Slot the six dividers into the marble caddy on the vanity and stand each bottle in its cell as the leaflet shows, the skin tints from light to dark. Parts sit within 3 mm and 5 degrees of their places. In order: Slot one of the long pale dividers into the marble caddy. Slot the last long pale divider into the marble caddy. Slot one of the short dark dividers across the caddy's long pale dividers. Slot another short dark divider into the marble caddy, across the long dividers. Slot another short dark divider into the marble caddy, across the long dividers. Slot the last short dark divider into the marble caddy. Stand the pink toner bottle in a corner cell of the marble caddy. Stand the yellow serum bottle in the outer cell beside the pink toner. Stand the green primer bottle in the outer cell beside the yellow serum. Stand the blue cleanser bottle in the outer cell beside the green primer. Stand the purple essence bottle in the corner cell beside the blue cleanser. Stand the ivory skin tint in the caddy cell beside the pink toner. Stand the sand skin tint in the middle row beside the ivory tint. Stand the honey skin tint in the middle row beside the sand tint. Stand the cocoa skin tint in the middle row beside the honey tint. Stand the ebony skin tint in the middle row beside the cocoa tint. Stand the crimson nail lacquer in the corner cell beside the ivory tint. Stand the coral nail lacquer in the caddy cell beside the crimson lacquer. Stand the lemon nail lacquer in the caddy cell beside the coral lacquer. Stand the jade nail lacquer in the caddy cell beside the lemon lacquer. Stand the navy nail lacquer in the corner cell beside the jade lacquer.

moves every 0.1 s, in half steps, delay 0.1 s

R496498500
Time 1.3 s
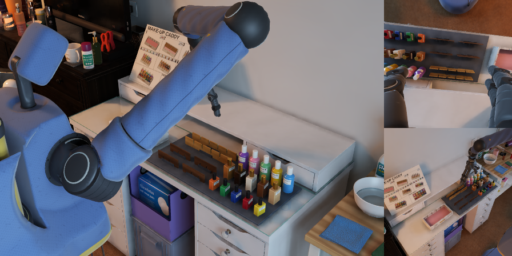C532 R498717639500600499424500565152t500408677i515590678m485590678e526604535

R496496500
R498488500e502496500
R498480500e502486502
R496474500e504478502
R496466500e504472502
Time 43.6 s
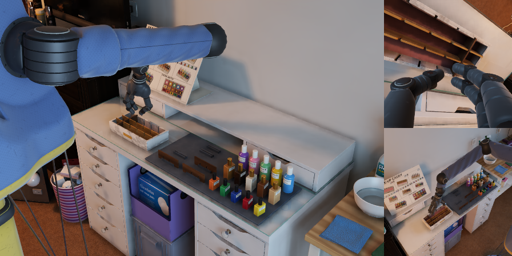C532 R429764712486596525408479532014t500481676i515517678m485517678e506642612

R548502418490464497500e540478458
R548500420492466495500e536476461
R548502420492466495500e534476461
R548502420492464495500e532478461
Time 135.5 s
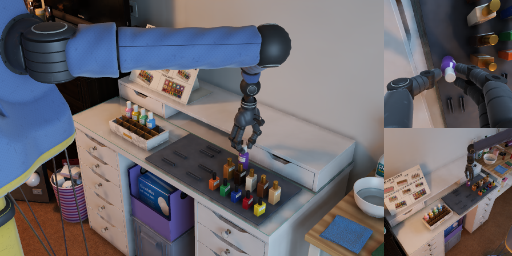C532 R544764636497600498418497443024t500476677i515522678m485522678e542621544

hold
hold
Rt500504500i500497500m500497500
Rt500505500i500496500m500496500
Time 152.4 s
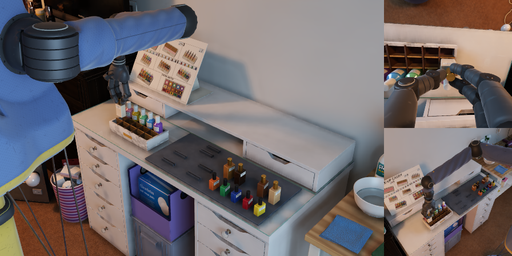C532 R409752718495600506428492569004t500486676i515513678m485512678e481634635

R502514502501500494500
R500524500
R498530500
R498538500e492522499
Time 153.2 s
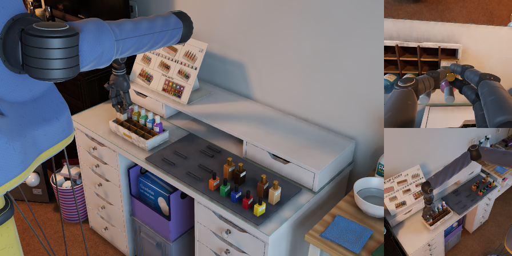C532 R410765719497600506428494569004t500486676i515513678m485512678e477640636

R498502498502500500500
hold
hold
hold
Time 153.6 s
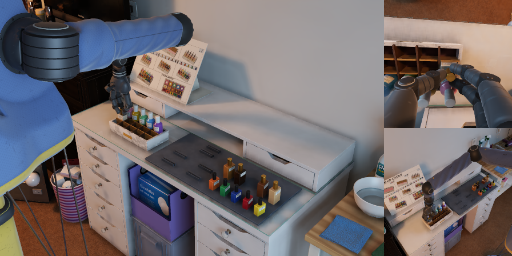C532 R410766719497600507428493569003t500487676i515512678m485512678e478642635

Rt500506497i500495498m500495498
Rt500499499i500502499m500501499
Rt500494500i500506500m500506500
Rt500494501i500506501m500506500
Rt500494501i500506501m500506501
R496494498t500498501
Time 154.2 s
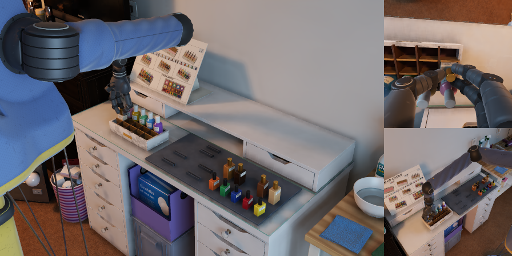C532 R410766719497600507428493569012t500482676i515517677m485517678e478642635

R496474498i500501500m500501500
R500454496500498498500
R509432489500494500500i500499500
R516422478498490500500e531450489
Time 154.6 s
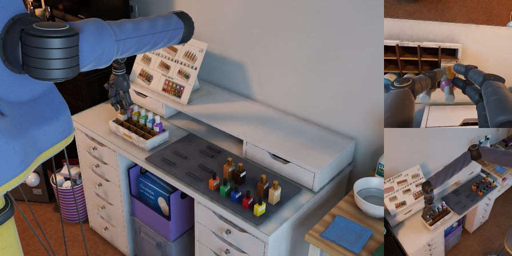C532 R410762718497600507428493569017t500480677i515519678m485519678e479639635

R534426459498484500500e551446473
R550438443498480500500e566454458
R563456430498478500500e576466445
R570472425498476500500e576476439
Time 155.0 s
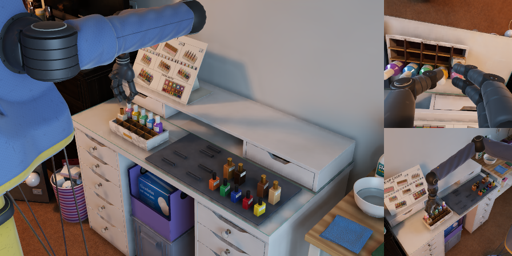C532 R417746710497600507421493560016t500480677i515519678m485519678e491627629

R572484423498476500500e577482431
R574492421498478500500e571486433
R574496423496478500500e570488427
R574500425496476500500e563492428
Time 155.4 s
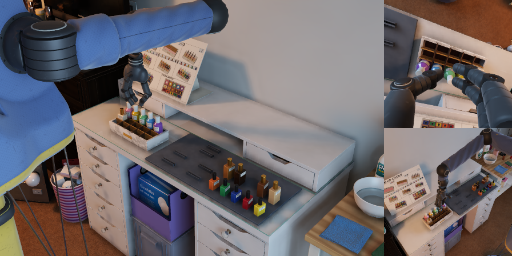C532 R433742693496600506411494545016t500480677i515518678m485519678e508622613

R576502425498478500500e562490424
R576504425498478500500e560494420
R578504427498476500500e556492417
R579504430498478500500e550490421
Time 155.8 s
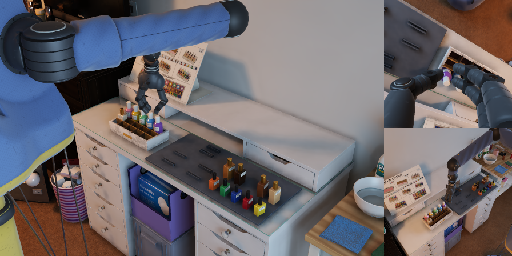C532 R450743675495600504405494529016t500480677i515518678m485519678e522620596

R581504432498478500500
R579506432498478500500
R579504432498478500500
R583504434498478500500e536492417
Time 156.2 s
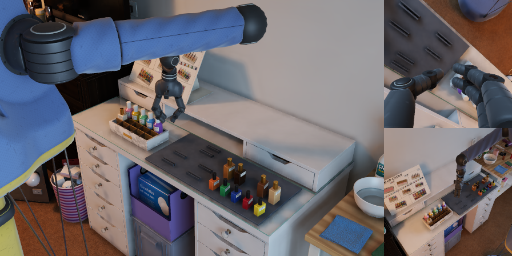C532 R468744660494600503401494512016t500480677i515518678m485519678e532618576

R583504434498476498500e534486419
R583504436500476498500e530488417
R583504436500478500500e529494412
R585502436498478500500e524494416
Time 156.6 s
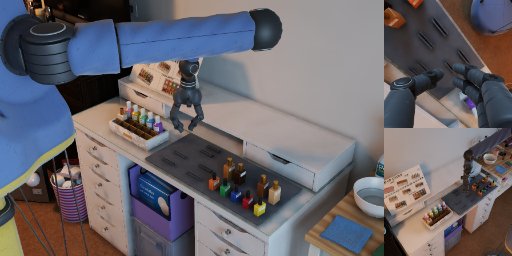C532 R487746645494600501400494494016t500480677i515518678m485519678e539615557

R583504436498478498500e520496420
R585504436498478498500e518496419
R585502438500478498500e512494423
R585502438500478498500
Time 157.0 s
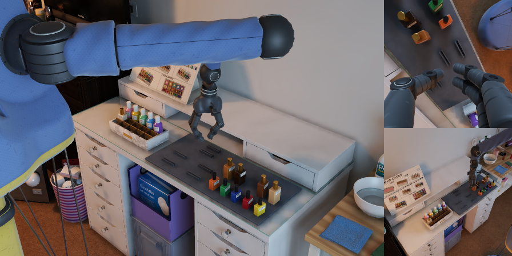C532 R506747630494600500403494477016t500480677i515518678m485519678e543614538

R585502438498478498500
R585502436498478500500e504494436
R583504436498478500500
R583502438500478498500
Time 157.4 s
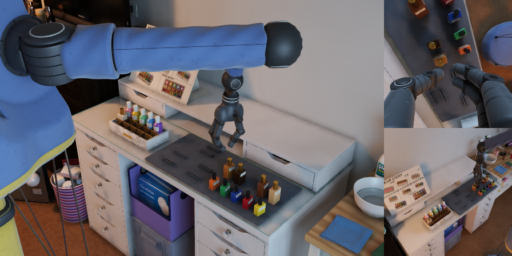C532 R526749616494600498408494460016t500480677i515518678m485519678e545612522

R583502436500478498500
R583502434500476498500e497500445
R583506434498476498500e499494454
R583508436498478498500
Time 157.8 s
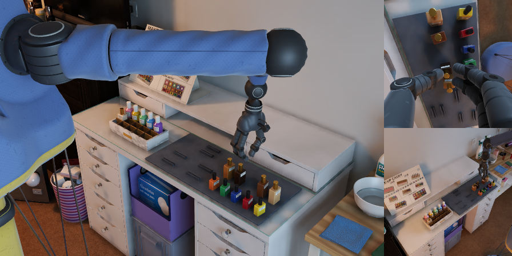C532 R545750601494600498417494444016t500480677i515518678m485519678e544612507

R577516437500478498500
R570520443500480496500e498526460
R553520453500484496500e497526472
R535518467500490498500e499514488
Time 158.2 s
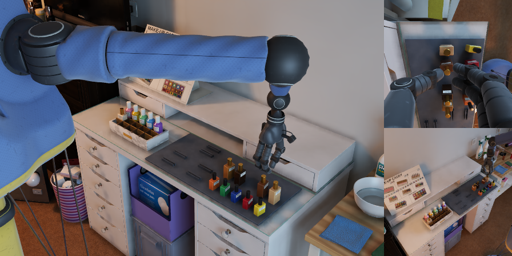C532 R562754587496600497428494431016t500480677i515518678m485519678e543614498

R516508485e500510498
R502500496e502508502
hold
hold
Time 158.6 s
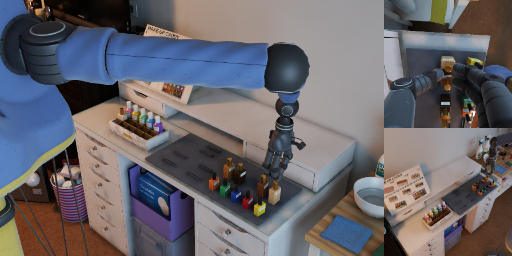C532 R567757583496600497431495428016t500480677i515518678m485519678e543616495

hold
hold
R496514500t500498500i500503500m500502500
R496532502
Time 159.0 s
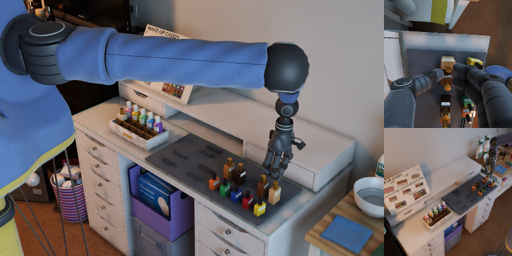C532 R567757583496600497431495428016t500480677i515518678m485519678e543616495

R498538502i500502500
R498536500
R496526500
R496514500
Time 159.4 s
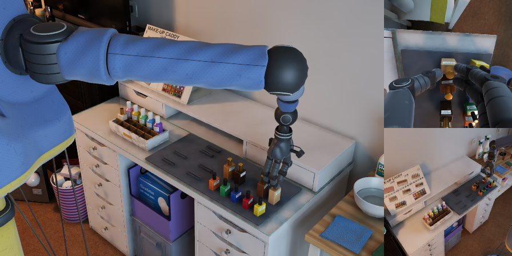C532 R567766583496600496431494428020t500478677i515521678m485521678e543619499

hold
hold
hold
hold
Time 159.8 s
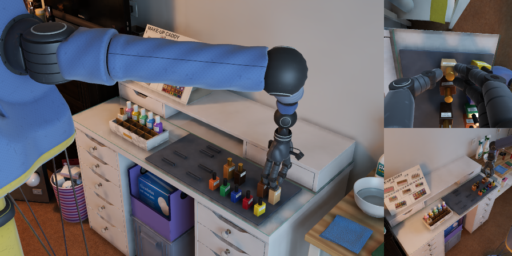C532 R567767583496600497431495428020t500478677i515521678m485521678e543620499

hold
hold
R498496500
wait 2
Rt500505499i500496500m500496500
Rt500506499i500495500m500495500
Rt500506500
Rt500505500i500495500m500495500
Rt500504500i500495500m500495500
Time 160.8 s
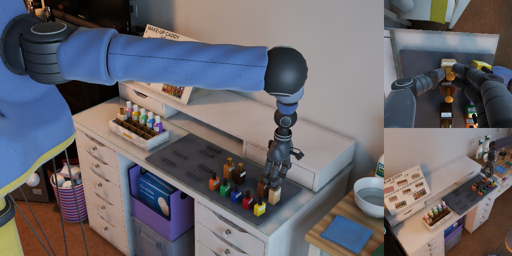C532 R567767583496600497431495428011t500483676i515517678m485517678e543620499

Rt500501500i500499500m500495500
Rt500501500i500499500m500499500
Rt500506497i500496498m500497498
Rt500510496i500492497m500495497
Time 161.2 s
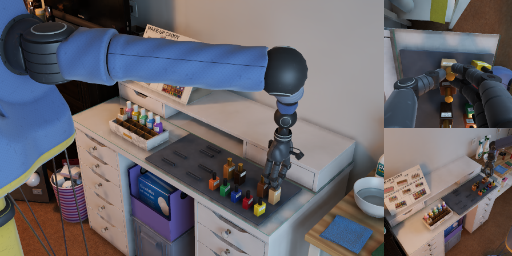C532 R567767583496600497431495428008t500485677i515515679m485514679e543620499

Rt500509496i500493497
R496492500
R496474500t500507497
R496452500500502500500
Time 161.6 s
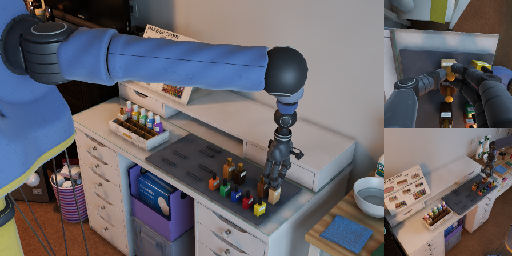C532 R567767583496600497431495428005t500487676i515515678m485513677e543620499

R492428503500508500500
R483410506498514500500t500508497i500493497e500472484
R471404513498518500500t500509496i500492497m500494498e497470492
R453408524498522502500t500510496i500491497m500493498e501474492
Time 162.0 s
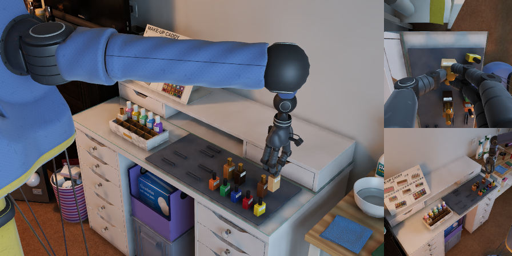C532 R565751584497600497425495434005t500487676i515515678m485513677e543615494

R436424534498522502500e501484508
R422442540498522502500t500510496m500493497e504488519
R411464547498522502500e505492533
R406480553500522502500e505494547
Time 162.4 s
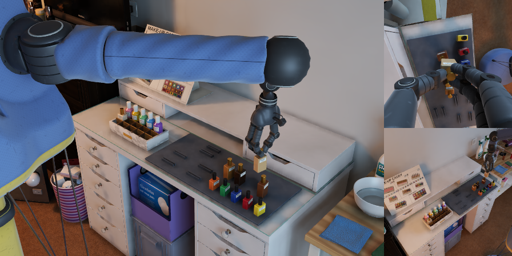C532 R551736592496600497415495448004t500487676i515514678m485512677e543611493

R406490553500522502500e505504551
R406490555500522502500e507496555
R406498553500522502500
R408498557500522502500
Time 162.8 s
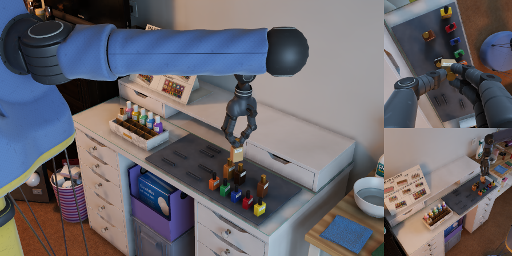C532 R531734604495600498407495463004t500487676i515514678m485512677e544609504

R408502557500524502500
R410502559502522502500e499506570
R410500559502522502500e497504574
R412500560500522502500e494510580
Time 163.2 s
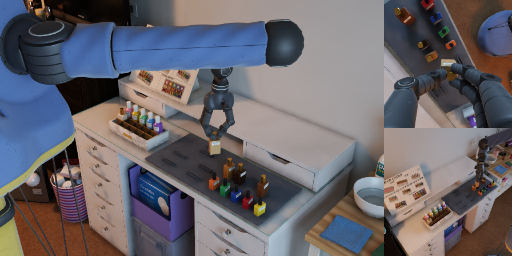C532 R511736618494600499402494479004t500487676i515514678m485512677e545610520

R411500562500522500500e491508586
R413504562500522500500e490514583
R413502566502522502500e484514585
R415504564502522502500e482514583
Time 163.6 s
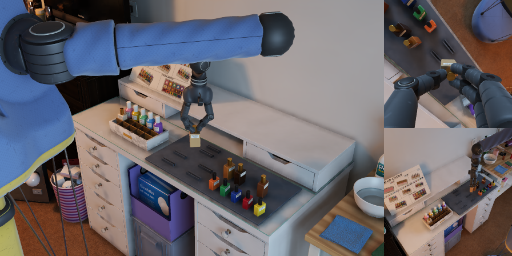C532 R493737632494600499400494497004t500487676i515514678m485512677e543612540

R417502566502522500500e477516586
R419504566500522500500e475518590
R419504570502522502500e471516586
R419506570502522502500
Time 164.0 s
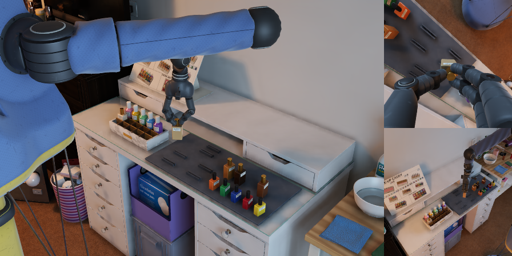C532 R475738648494600501401494514004t500487676i515514678m485512677e538614561

R423504571502522500500
R422504573502522500500
R422506573500522500500e453516588
R422506575502522500500e449518585
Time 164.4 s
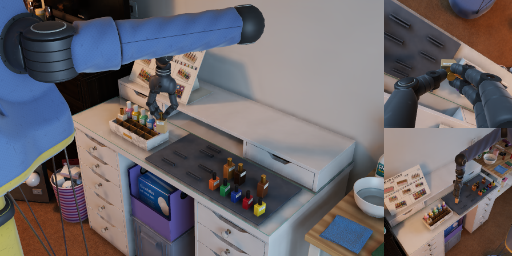C532 R458740664494600502405493531004t500487676i515514678m485512677e530619581

R424506577502522500500e448522579
R428508575502522500500e446524575
R428510575502522500500e442522575
R428508575502522500500e439524572
